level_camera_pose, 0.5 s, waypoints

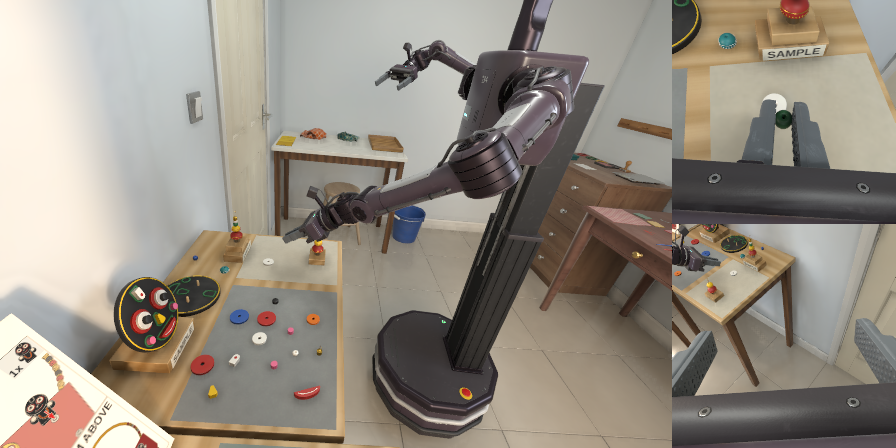R 224 79 1387, -68 47 -56, -64 -2 76, 110. L -96 466 762, -79 60 17, 22 1 98, 13. Base. Camera 566, 4 47 88, 100 -9 0
R556520597432547444436498576110 L476617440421560517522501598013 B500500500

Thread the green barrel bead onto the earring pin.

L493610451422559520525500597000
